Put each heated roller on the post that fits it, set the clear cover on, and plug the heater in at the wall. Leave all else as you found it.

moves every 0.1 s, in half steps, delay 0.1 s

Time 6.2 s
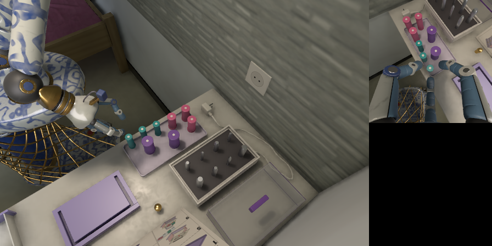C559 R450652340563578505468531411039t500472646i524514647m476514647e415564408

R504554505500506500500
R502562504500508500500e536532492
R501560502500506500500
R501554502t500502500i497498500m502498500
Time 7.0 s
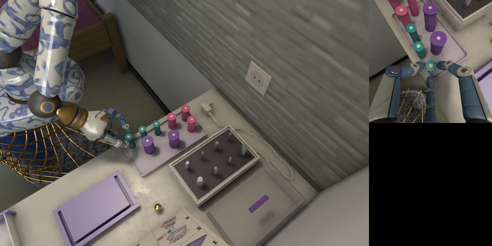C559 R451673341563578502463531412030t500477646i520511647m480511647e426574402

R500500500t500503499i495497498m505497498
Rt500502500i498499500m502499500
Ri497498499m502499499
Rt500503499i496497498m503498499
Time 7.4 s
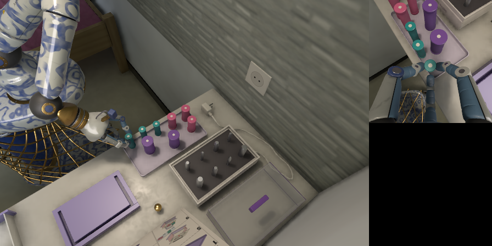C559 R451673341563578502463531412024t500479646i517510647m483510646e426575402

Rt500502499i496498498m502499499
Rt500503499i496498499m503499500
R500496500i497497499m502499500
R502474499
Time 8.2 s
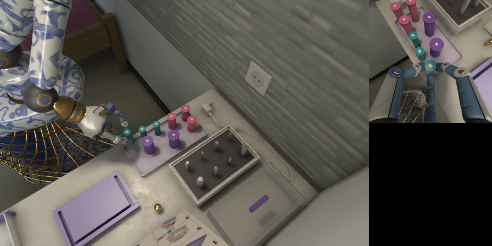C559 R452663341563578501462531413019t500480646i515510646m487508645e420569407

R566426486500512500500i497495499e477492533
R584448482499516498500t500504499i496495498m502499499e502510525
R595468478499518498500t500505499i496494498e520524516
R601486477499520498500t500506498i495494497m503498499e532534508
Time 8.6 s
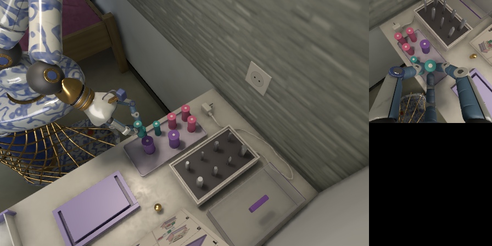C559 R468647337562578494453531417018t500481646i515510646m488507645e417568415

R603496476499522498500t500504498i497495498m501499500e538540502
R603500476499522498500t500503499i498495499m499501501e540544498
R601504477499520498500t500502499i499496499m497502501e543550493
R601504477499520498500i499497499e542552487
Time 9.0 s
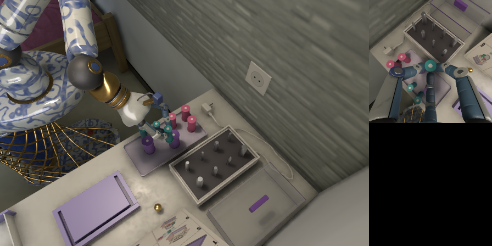C559 R487645332561578486443531424017t500481646i515510647m489506645e423574415

R602504475499520498500t500502499m498501501e542554480
R602504475499520498500e543556473
R600504475501520497500i499498499m498501500e541560468
R596504475501520497500t500501499m499501500e538560460
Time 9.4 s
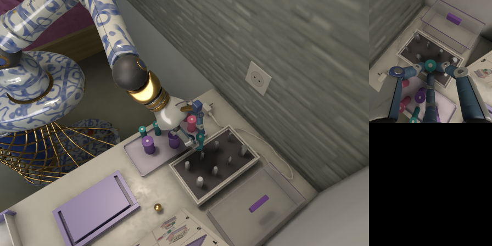C559 R512645326557578476431531435020t500480646i516510647m486508646e435589408

R586504477499518498500e533556456
R560512483499512498500t500503499i497496498m501499499
R533522491499506498500t500506498i494495497m504497498
R513518495i494494497m505497498
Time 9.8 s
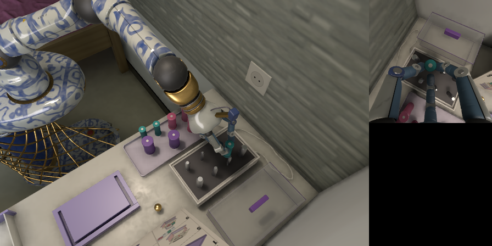C559 R528647321554578470424531443020t500480646i516510646m486508645e440599401

R506512498i494494497
hold
Rt500504499i497494498m499500501
Rt500503499i499495498m498501501
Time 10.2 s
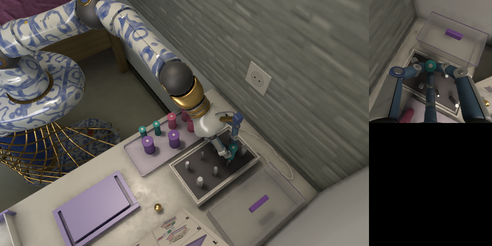C559 R529649321555578469424531443016t500481646i514510646m490506644e440600400

Rt500502499i500496499m497502501
Rt500502499i500497499m497502501
R503508501m497502501
R507520501i498497499m499500500
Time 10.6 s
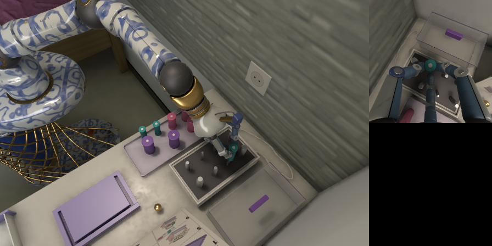C559 R529649321555578469424531443019t500481646i516509646m487508645e440600400

R507528501t500505498i495495497m502499499
R503532501i494494497m504498498
R498540501t500505498i494494497
R498546501t500505498e505522507
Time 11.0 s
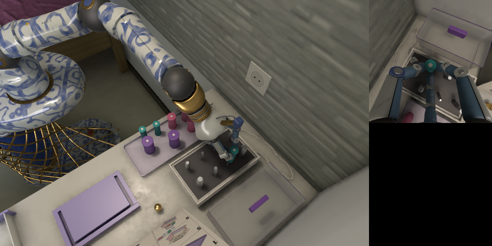C559 R530654321555578469424531443018t500481646i515509646m488507644e441602400

R500542500e505520502
R500534500t500504498i497496498e503518503
R498518501t500501499i499498499
Rt500499500i501500500m499500500
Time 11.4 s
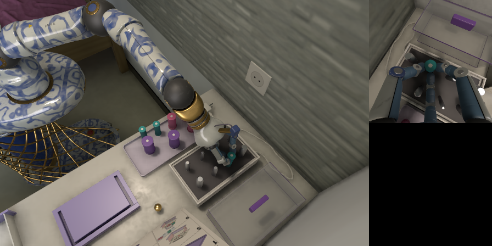C559 R530664321555578469424531443016t500481646i515509646m490506643e442607401

R500504500t500499500i501501500m498501500
Rt500498500i502501500m497502500
Rt500497500i502501500m497502500
Rt500495500i505502500m494503501
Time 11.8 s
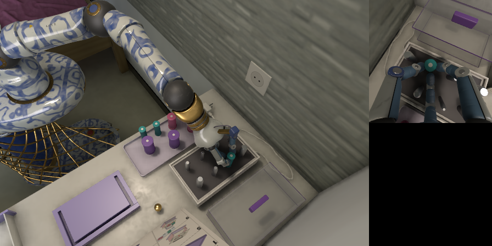C559 R530664321555578469424531443021t500479646i517511646m488507643e442607401

Rt500497500m493504502
R500496500m493504502
R500476500m495503502
R497456503t500496501i504502501m495503502
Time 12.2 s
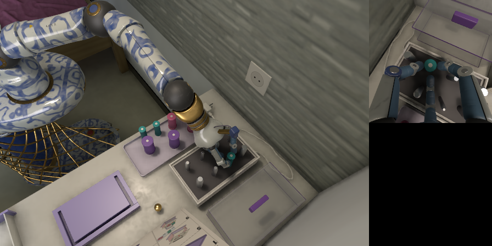C559 R530664321555578469424531443032t500475646i521512646m480511645e442606401

R485446521500498500500t500493500i507503500m493504501
R470448543499494498500t500494500i506503500
R456466562499492498500e470454569
R446488573499490498500e464460580
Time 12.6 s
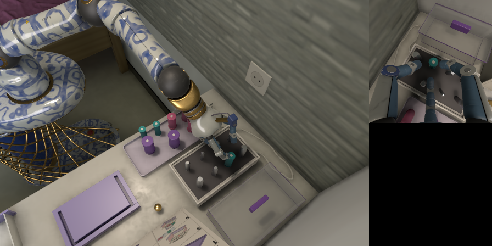C559 R526653328557577471426532441046t500469646i527515646m474515646e437597411

R444498578499490498500m499501500e459462578
R441500581499488498500e453462574
R441500581500488500500e450464571
R441502581500490500500e447466565
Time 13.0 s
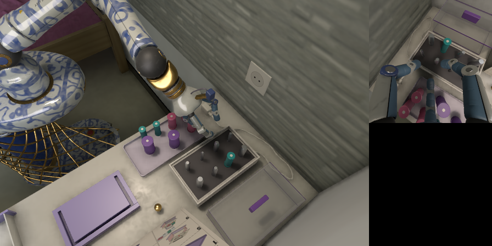C559 R515652343561575474431533435047t500468646i528516646m473516646e430590423

R442502579498490501500e443470561
R442502579498488501500e440474558
R449514569499490498500e449486549
R458530559500492500500e463498541
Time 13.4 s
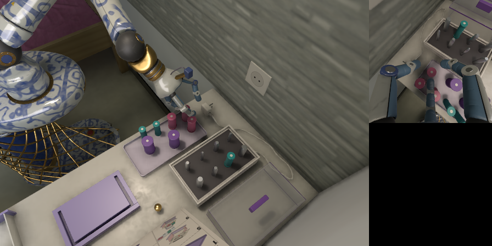C559 R503652360563575479437533430048t500468646i528516646m473516646e418583437

R473538535
R488538514500498500500
R497524503
hold
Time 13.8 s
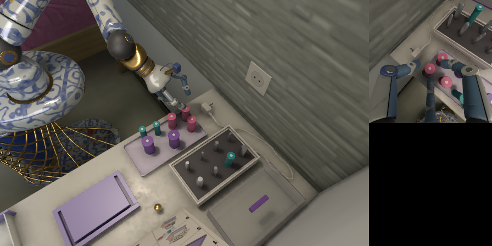C559 R497660369565574481440534427048t500468646i528516646m473516646e413585444

hold
hold
R502516499
R503534501
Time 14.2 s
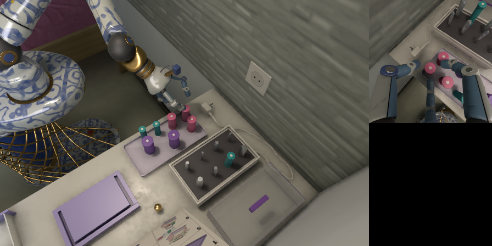C559 R497662369565574481440534427048t500468646i528516646m473516646e414586444

R501544502
R499546503t500502500i498499500m502499500
R500540500t500504500i496498500m504497500e515532505
R499530498t500504500e512528504
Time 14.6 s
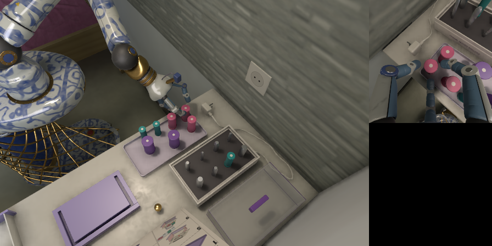C559 R497671370565574481440534427046t500470646i527515646m473516646e417591444

R500516500t500504500i496498500m504498500e507516501
Rt500504500i496498500m504498500e503504501
Rt500504500i496498500m504498500
Rt500502499i497498499m503498499
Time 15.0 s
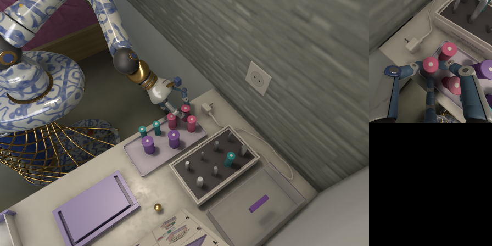C559 R497674369565574481440534427035t500475646i522513646m478513647e418594445

Rt500505498i493496497m507496497
hold
Ri495497498
Ri497496499
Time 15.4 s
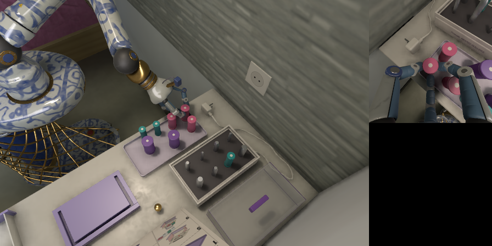C559 R497674369565574481441534427026t500477645i519512645m485509644e419594445

R500496500t500504499
R500474500
R499446498i497495498
R501420493e475446487
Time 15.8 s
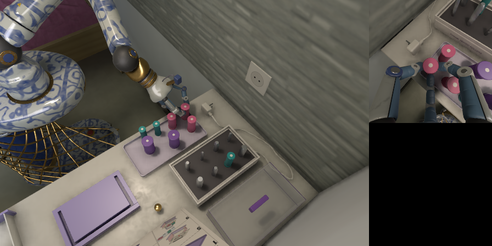C559 R497670370565574481441534427025t500478646i519512646m485508644e418592445

R508404484500502500500e475444482
R518408460501506502500e492456471
R528424436500510500500
R534450416500514500500
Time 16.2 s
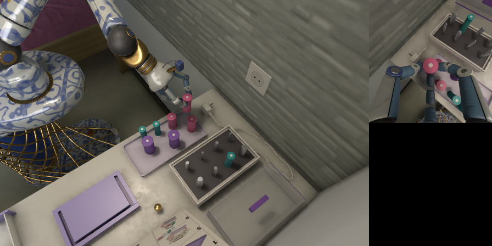C559 R500649361563574479437533430025t500477646i519512645m485508644e415580438

R539474406500514500500e551512442
R541492401500514500500e559526438
R540498399499516498500t500505499i497494499m501499500e557530435
R540500399499516498500e553532430
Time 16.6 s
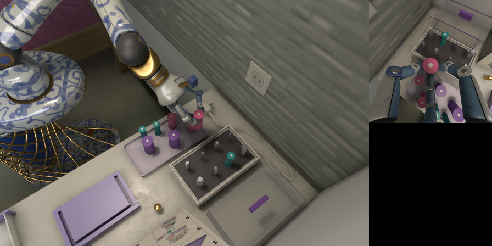C559 R507646342560575473430533436025t500477646i519512645m486508644e424583428

R541502401499514498500e548536428
R539502406499514498500e543536426
R534504414499514498500t500503499i499495499m498501501e534534431
R526510437501510497500t500502499i500496499m497502501e526530448
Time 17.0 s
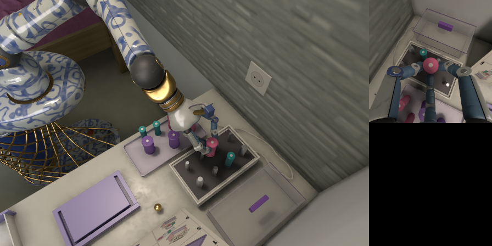C559 R515646321557575466424533444025t500478646i519512646m486508644e434590412

R515518463501506497500t500501499i500497499
R507516486i500498499m497502501
R503510497t500502499i497497499m499501501
Rt500504499i495496498m502499500
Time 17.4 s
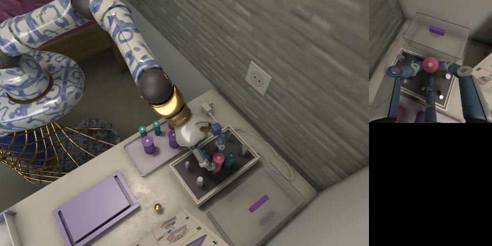C559 R518649313556575464422534447029t500477646i521512646m483510645e438595403

Rt500505499i494496498m504498499
Rt500505498
Rt500505498i495495498
R500502500t500503499i498495499m499500500
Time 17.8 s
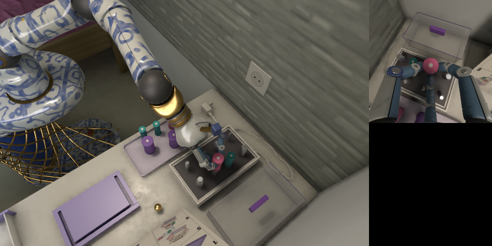C559 R518649314556574464422534447025t500478646i519513646m486508644e438595404

R500516500t500502500i500496500m498501501
R502530499m497502502
R500544500t500502499i500497499m497502501
R498552501t500501499i499498499
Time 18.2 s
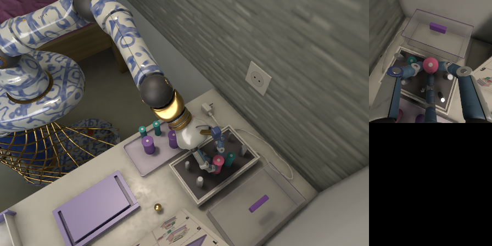C559 R519655314556574464422534447028t500477647i520512647m484509646e439598403

R500550500
R500544500t500501500i499499500e507526501
R499528498t500501500
R500510500t500499500i501500500
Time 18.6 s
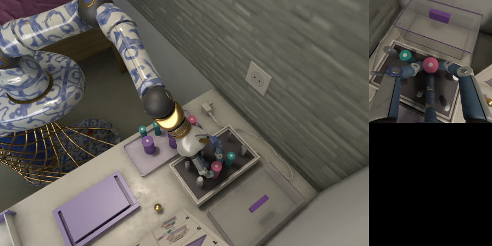C559 R519664313556574464422534447029t500477647i521512647m483510646e440601403

Ri501501500m499500500
R500502500t500498500i502501500m498501500
Rt500498500i503501500m497502500
Rt500495500i504502500m494504500
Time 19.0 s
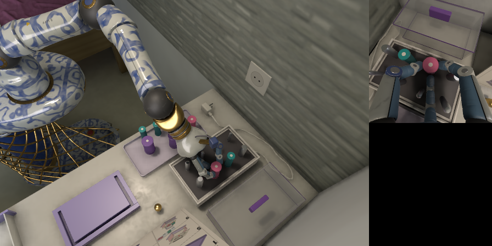C559 R519665313556574464422534447033t500475647i523513647m481511646e441602403

Rm494503501
hold
R498494501m498501501
R497474503m499501500
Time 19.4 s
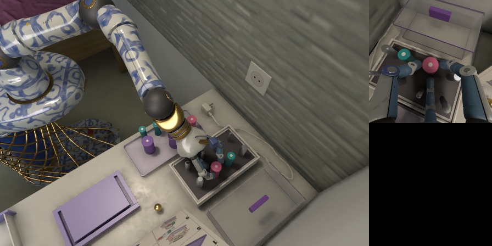C559 R519665313556574464422534447042t500471647i526515647m476514646e441602403

R489456509500498500500i499499500m501500500
R463458531501494502500t500504499i494497498m505497499
R437472552501490502500t500501500i499499500m501500500e469450556
R425486564499486503500e464452563
